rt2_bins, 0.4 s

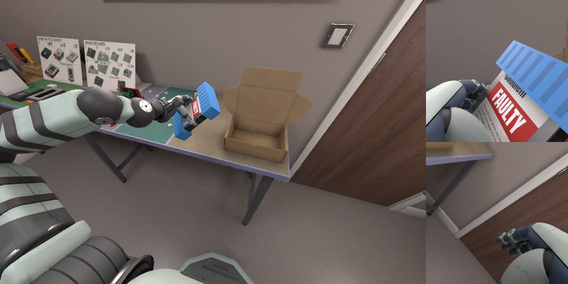R 367 -426 940, 0 0 -100, 100 0 0, 81, tips 13 -10 103, 18 89 104, 3 90 105, -11 90 102. L 522 205 975, 44 -57 -70, -88 -43 -21, 81, tips 12 11 102, 17 -98 98, 3 -97 101, -11 -97 98. Base. Head 16 45. Camera 132 22 1259, 68 20 -71, 28 -96 0

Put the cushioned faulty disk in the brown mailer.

0 128 129 128 128 128 128 0 128 128 128 128 128 128 128 128 128 128 128 128 128 129 128 128 128 128 0 128 128 128 128 128 128 128 128 128 128 128 128 127 125 121 128 128
